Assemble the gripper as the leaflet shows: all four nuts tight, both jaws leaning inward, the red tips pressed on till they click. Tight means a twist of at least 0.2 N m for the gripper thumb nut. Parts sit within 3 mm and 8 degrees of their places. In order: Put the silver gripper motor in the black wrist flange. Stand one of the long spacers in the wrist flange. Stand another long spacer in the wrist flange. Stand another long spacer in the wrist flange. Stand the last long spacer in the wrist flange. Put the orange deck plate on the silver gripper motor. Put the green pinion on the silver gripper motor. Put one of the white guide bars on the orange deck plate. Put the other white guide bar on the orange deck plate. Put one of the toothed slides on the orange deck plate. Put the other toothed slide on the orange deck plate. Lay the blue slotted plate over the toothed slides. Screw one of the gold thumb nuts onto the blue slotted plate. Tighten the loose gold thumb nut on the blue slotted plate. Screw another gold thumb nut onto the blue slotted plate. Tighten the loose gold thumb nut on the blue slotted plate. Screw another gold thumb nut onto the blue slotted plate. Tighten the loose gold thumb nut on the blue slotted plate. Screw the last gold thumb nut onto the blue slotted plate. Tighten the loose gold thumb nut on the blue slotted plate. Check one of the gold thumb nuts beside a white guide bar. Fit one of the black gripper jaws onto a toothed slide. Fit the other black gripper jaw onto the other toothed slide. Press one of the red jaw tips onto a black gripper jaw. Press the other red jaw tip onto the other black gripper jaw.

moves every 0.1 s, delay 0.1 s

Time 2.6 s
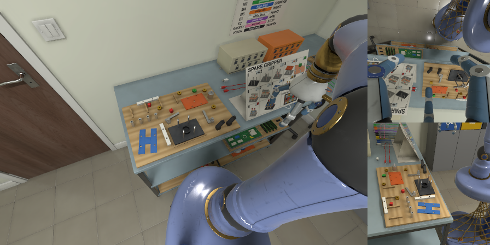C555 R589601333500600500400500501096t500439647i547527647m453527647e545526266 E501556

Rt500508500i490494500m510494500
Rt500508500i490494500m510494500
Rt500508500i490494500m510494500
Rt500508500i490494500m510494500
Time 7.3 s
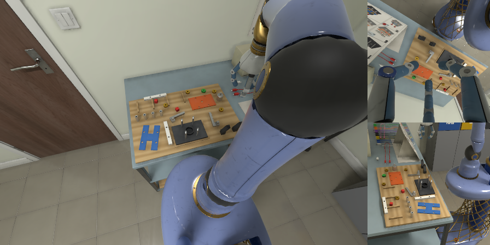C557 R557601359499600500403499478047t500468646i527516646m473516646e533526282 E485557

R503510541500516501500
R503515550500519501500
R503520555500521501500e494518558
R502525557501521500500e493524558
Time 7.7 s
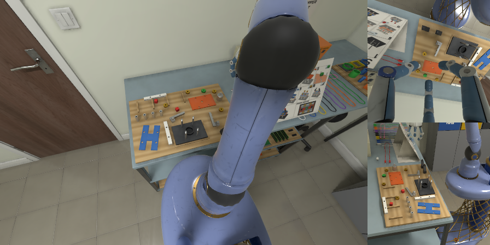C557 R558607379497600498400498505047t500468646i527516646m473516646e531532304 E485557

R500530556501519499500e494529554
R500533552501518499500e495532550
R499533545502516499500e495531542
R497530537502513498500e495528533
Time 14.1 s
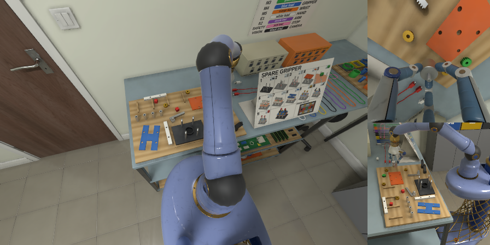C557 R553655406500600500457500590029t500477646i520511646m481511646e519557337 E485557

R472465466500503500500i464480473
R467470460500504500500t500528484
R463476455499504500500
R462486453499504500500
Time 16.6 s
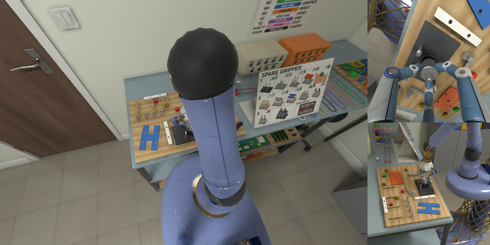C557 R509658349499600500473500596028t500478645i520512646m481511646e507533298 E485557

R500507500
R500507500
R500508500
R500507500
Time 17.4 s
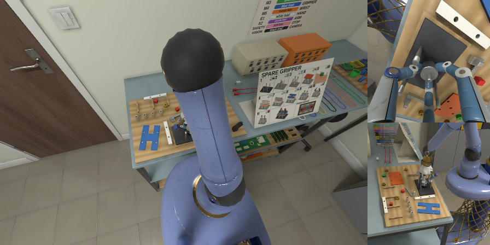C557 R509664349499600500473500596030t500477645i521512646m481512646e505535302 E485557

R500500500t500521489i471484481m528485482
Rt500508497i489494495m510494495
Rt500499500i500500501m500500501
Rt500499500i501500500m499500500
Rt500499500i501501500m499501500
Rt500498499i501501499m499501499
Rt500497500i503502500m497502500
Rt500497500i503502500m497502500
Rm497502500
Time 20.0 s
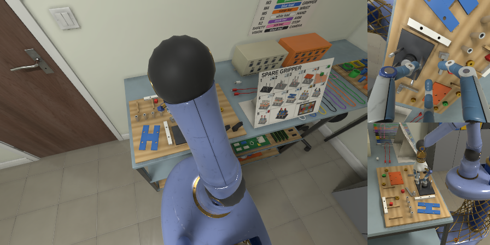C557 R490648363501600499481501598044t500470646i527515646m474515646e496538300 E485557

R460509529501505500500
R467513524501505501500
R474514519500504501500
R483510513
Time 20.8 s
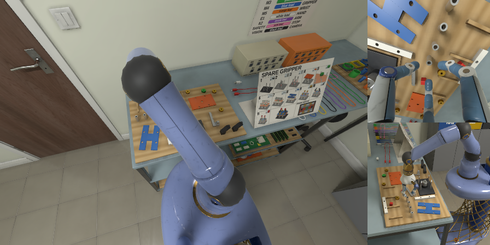C557 R469656377501600499490501600044t500470646i527515646m474515646e483550310 E485557

R500500500
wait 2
R500503500t500502500i498499500m502499500
R500506500t500504500i496498500m503498500
R500508499t500504500i496498500m503498500
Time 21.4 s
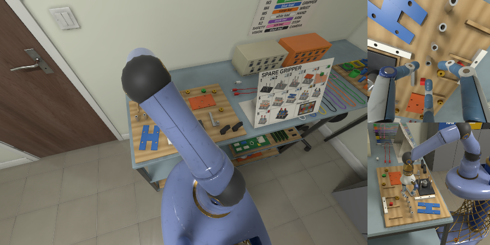C557 R469657377500600499490501599042t500471646i526514646m475514646e483551310 E485557

R500509499t500504500i496498500m503498500
R500510499t500504500i496498500m503498500
R500510499501500500500t500504500m503498500
R500513500t500503499i495497498m505498499e494506502
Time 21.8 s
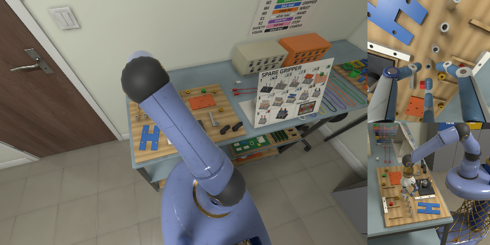C557 R469661377501600499490501599032t500476646i521512646m479512646e482552311 E485557

R500515500t500511495i485492493m515492493e493508504
R500513500t500501500i498499500m502499500
R500509500t500506498i493496497m507496497
Rt500495503i507504504m493504504
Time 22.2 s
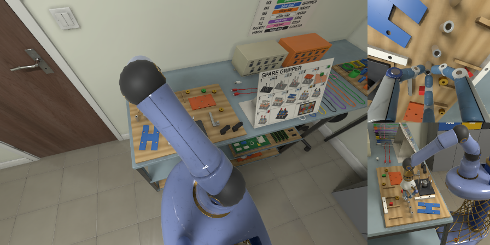C557 R469667377501600500490500599016t500482645i513508644m487508644e480555313 E485557

Rm494503503
Rt500495502i507504503m493504503
Rm497501501
Ri501501500m499500500
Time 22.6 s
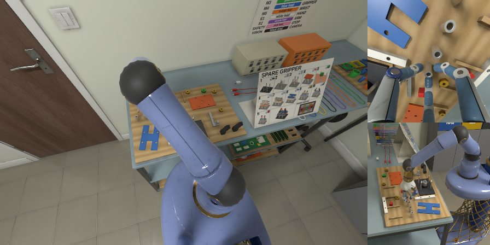C557 R469667377501600500490500599028t500478647i519511647m481511647e480555313 E485557

Rt500504500i497498500m503498500
Rt500505500i495497500m505498500
Rt500505500m505498500
Rt500505500i495497500m505497500
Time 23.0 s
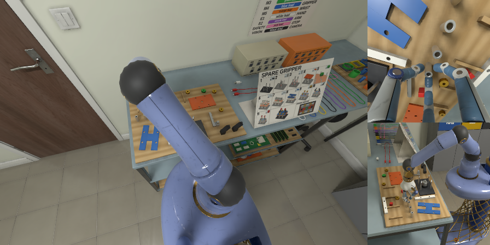C557 R469667377501600500490500599019t500483647i515509647m485509647e480555313 E485557

Rt500505500i495497500m505497500
Rt500505500i495497500m505497500
Rt500501499i498499499m502499499
Rt500513493i483490489m517490489
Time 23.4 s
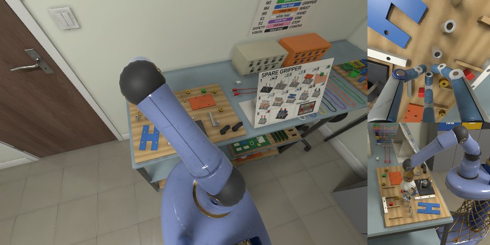C557 R469667377501600500490500599013t500486647i513507648m487507648e480555313 E485557

Rt500523485i471483476m529483476
Rt500529479i465480467m535480467
Rt500528480i465481468m535480468
R500497500t500527481i465481469m534481469
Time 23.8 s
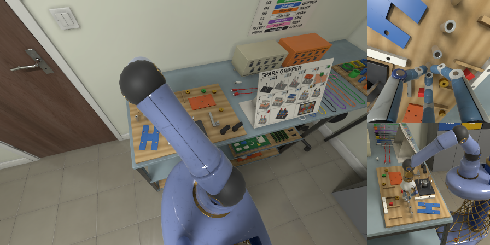C557 R469667377501600500490500599008t500489645i511506646m489506646e480555313 E485557

R500492500t500526482
R500485500
R501479500
R502473498
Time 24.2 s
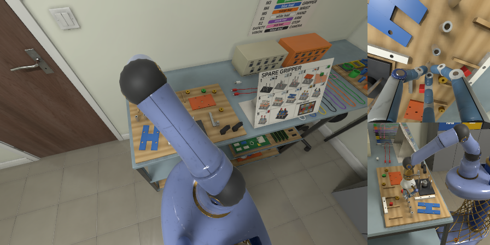C557 R470661377500600500490500600008t500489645i511506646m489506646e482552311 E485557

R505470495
R512468491
R520470486
R529475480
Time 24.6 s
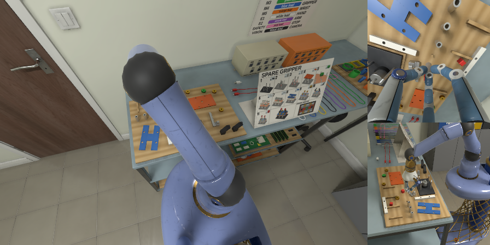C557 R475648373500600501490499599008t500489645i511506646m489506646e488544304 E485557

R535481475
R538489472e525480478
R537495473
R532498476
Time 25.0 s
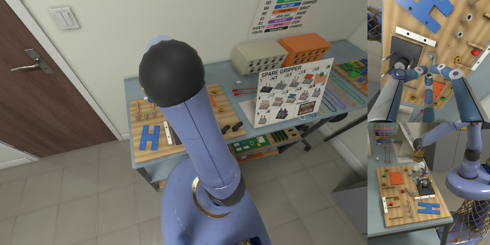C557 R490642362500600501490499599008t500489645i511506646m489506646e500534294 E485557

R526500481
R517500488
R509500493
R504500497
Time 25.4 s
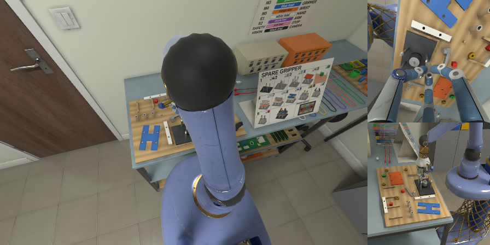C557 R498642356500600501490499599008t500489645i511506646m489506646e507531291 E485557

R502500499
hold
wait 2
R500502499501500500500
R500504499503501500500
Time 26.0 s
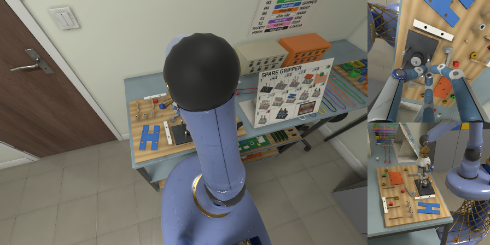C557 R499642356501600500490500599008t500489645i511506646m489506646e507531290 E485557

R500505499
R500506499502500501500
R500507500
R501506500
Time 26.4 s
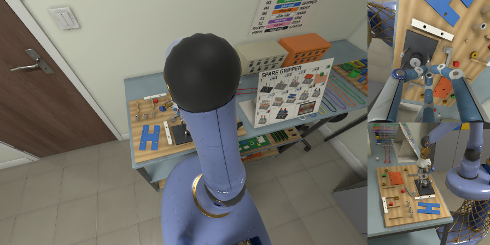C557 R499645356500600504491496599008t500489645i511506646m489506646e507531290 E485557

R500505500
R500504500t500526483i465481468m535481469
hold
hold
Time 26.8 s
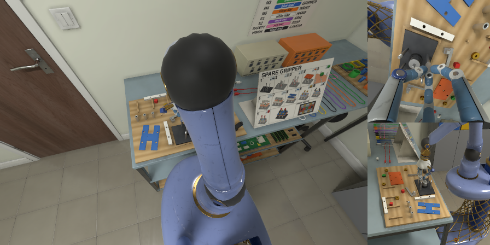C557 R499647356500600504491496599008t500489645i511506646m489507646e506531291 E485557

hold
R500506500
R500514500
R500518500
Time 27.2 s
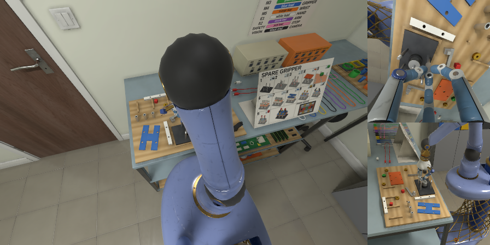C557 R499650356500600504491496599008t500489645i511506646m489507646e504532293 E485557

R500520500
R500521500
R500521500
R500519499
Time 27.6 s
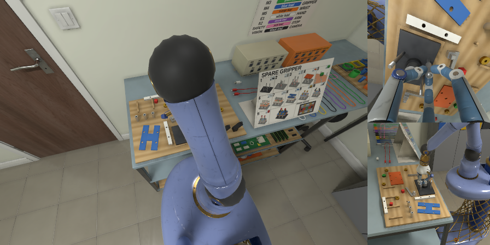C557 R499659356500600504491496599008t500489645i511506646m489507646e500536299 E485557

R500516499
R500511500
R500505500
R500502500i464482467m535481468
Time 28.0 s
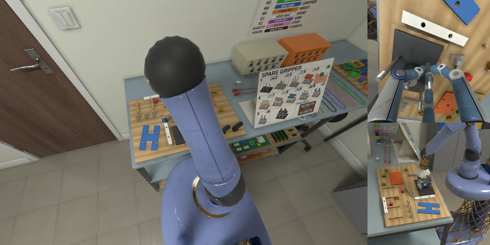C557 R499664355500600504491496599008t500489645i511506646m489507646e498538302 E485557

hold
hold
Rt500514493i479490487m520489487
Rt500499500i500499500m501500500
Ri501500500m499500500
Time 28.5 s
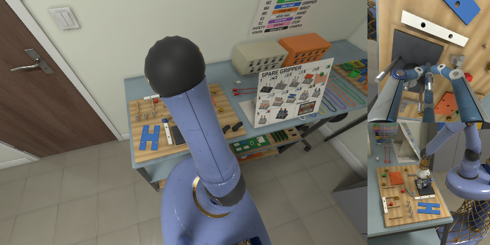C557 R499664356500600504491496599009t500488645i511507646m489507646e498538302 E485557

Rt500499500i501501500m499501500
Rt500499499i501501499m499501499
Rt500498499i501501499m499501499
Rt500496500i503502500m497502500
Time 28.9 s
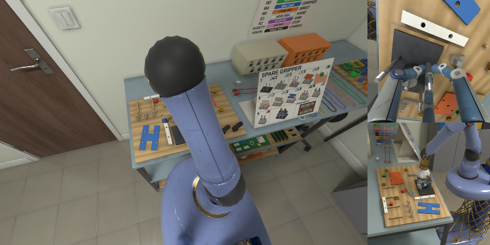C557 R499665356500600504491496599015t500486645i514508646m486508646e498538302 E485557

Rt500497500
Rt500498501
Rt500498501i502501500m498501500
R500498500t500498501
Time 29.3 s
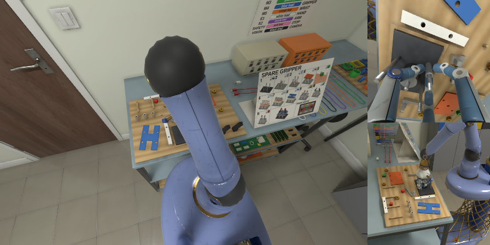C557 R499665356500600504491496599022t500482646i517510646m483510646e498538302 E485557

R500495500t500498501
R500489500
R500482500
R500476500
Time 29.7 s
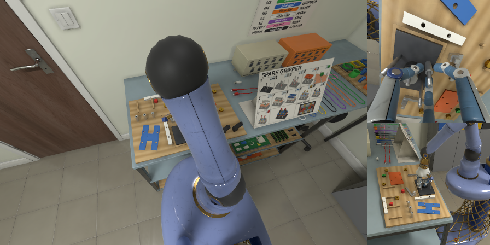C557 R499660356500600504491496599024t500480647i517510646m483510646e500536299 E485557

R500472500e509491482
R499473500m500500501
R496478500
R490486502499499499500
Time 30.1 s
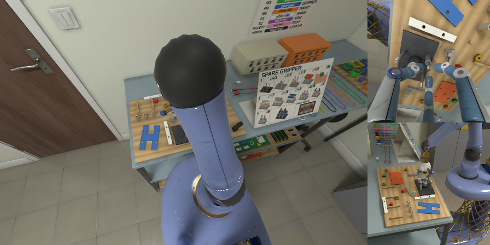C557 R498649356499600504491496599024t500480647i518510646m482511647e505532292 E485557

R481492505499498499500
R471497506499497500500
R462499508499497500500
R454500510499497500500
